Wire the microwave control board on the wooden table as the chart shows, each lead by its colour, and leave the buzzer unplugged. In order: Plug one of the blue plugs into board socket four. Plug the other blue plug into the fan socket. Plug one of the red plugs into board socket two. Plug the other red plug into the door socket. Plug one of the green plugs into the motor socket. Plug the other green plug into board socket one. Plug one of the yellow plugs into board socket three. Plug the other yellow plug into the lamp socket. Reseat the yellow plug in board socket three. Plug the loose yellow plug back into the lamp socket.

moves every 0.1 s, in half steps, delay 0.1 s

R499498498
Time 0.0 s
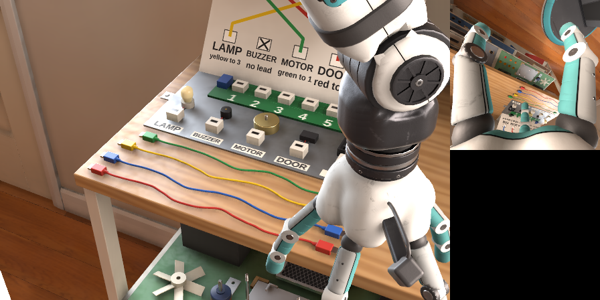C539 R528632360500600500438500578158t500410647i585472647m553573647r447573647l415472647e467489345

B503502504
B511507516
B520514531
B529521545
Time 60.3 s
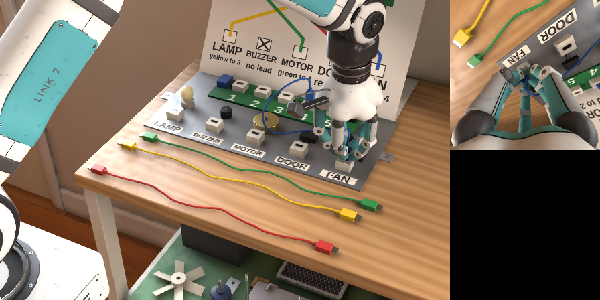C539 R542682473502600503548497588009t500491647i514498648m507512648r493512648l485497649e470566420

hold
Rt500491499i504499500m504506500r496506500l494495500
Ri505498500l495494500
Rt500491499i507498500l495493500
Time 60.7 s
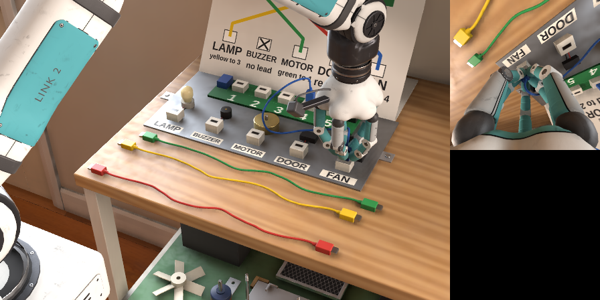C539 R542682473502600503548497588013t500488646i515497648m507514647r492514648l484495649e470566420

R497496499t500490499i504499500m505506500r496505500l496497499
Rt500489499i500499500m504504500r496504500l501502498
Rt500487500r497502499
Rt500490501i498499499m502501500l502503499
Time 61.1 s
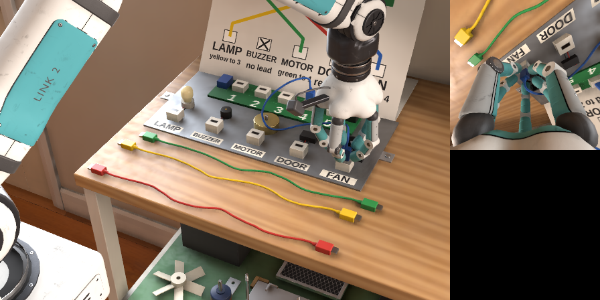C539 R542681473502600503548496588031t500475645i519496647m512519647r488519648l481492647e470566420

Rr499500499
hold
R499498498
Rr499500500
hold
R499494498
R499474498
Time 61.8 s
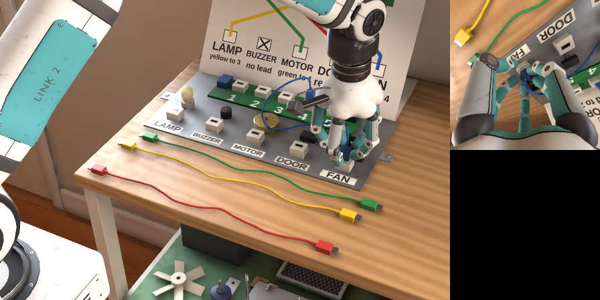C539 R542681473502600503548497588038t500467646i517495646m514519647r486519647l482494647e470566420

R495452498500504500500
R478438500504514498500
R455434500505522497500
R427448501500530500500
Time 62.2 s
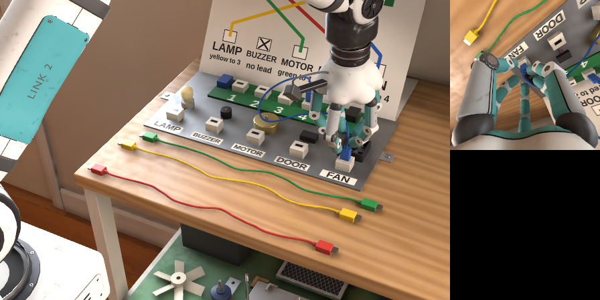C539 R541672473503600504552495585038t500467646i517495646m514519647r486519647l482494647e466561418

R407470502496536504500
R399486504496538504500
R396494503497542504500
R395496501499544503500
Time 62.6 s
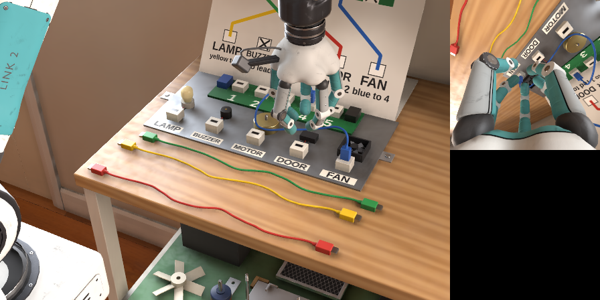C539 R519665474503600502575497566038t500467646i517495646m514520647r486519647l482494647e450550413

R397498501501546502500
R398498502501548502500
R398498502499548503500
R398498502499548503500
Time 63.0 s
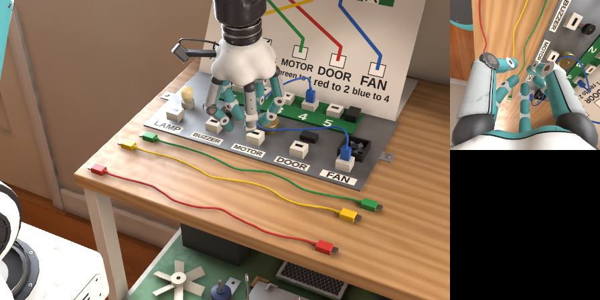C539 R499664474503600501592497539038t500467646i517495646m514520647r486519647l482494647e441546409

R398500502499548503500
R398500502501548502500
R397498501501548502500
R397498501502546504500
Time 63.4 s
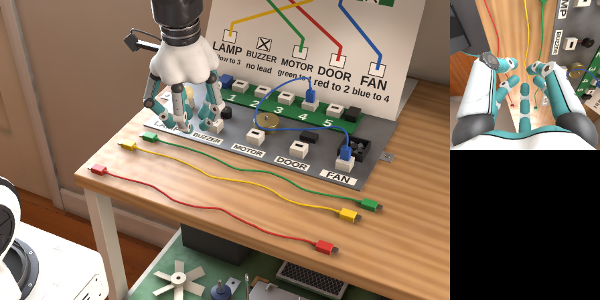C539 R476665475502600500600498504038t500467646i517495646m514520647r486519647l482494647e432543404

R400500501502544504500
R400504501499540503500
R404512501499536503500
R420522502501530502500
